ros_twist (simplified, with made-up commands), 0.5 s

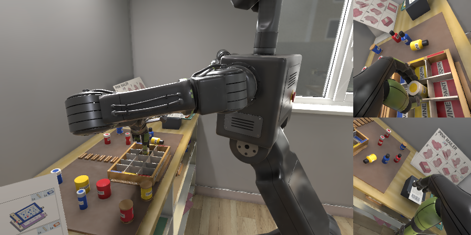R 402 -302 1050, -1 -1 -100, 92 40 -1, 96, tips 15 -12 123, 21 106 124, 4 106 125, -13 107 122, -28 104 102. L 442 109 867, -2 -5 -100, -70 72 -2, 30, tips 15 -24 124, 24 -68 126, 6 -69 125, -10 -42 56, -22 -41 51. Base. Camera -159 684 1301, 56 -76 -33, -80 -60 0

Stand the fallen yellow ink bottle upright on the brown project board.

right_twist: {linear: {x: 0.000, y: 0.000, z: 0.000}, angular: {x: 0.00, y: 0.00, z: 0.00}}
right_gripper: {position: 0.096}
right_thumb: {thumb_x: 0.000, thumb_y: 0.000, thumb_z: 0.000}
right_index: {index_x: 0.000, index_y: 0.000, index_z: 0.000}
right_middle: {middle_x: 0.000, middle_y: 0.000, middle_z: 0.000}
right_ring: {ring_x: 0.000, ring_y: 0.000, ring_z: 0.000}
right_little: {little_x: 0.000, little_y: 0.000, little_z: 0.000}
left_twist: {linear: {x: -0.001, y: -0.001, z: 0.022}, angular: {x: 0.00, y: -0.01, z: 0.00}}
left_gripper: {position: 0.039}
left_thumb: {thumb_x: 0.000, thumb_y: 0.005, thumb_z: 0.000}
left_index: {index_x: 0.000, index_y: -0.009, index_z: -0.002}
left_middle: {middle_x: 0.000, middle_y: -0.007, middle_z: 0.000}
left_ring: {ring_x: 0.002, ring_y: 0.006, ring_z: 0.014}
left_little: {little_x: 0.001, little_y: 0.004, little_z: 0.010}
cmd_vel: {linear: {x: 0.000, y: 0.000}, angular: {z: 0.000}}
